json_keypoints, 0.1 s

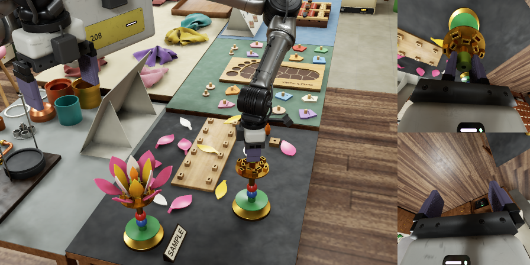R 469 -390 650, 0 0 -100, 0 100 0, 94. L 461 139 210, -1 0 -100, 70 -71 0, 28. Base. Camera 1073 -701 975, -58 60 -55, 74 68 -5
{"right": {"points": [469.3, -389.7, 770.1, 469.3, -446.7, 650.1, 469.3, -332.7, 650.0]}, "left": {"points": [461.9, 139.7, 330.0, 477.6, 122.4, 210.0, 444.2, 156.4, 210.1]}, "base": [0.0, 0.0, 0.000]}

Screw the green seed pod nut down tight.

{"right": {"points": [469.5, -389.7, 769.7, 469.5, -446.8, 649.8, 469.5, -332.8, 649.7]}, "left": {"points": [462.1, 140.8, 330.1, 468.3, 119.7, 210.2, 454.9, 160.5, 210.0]}, "base": [-0.1, -0.2, 0.000]}
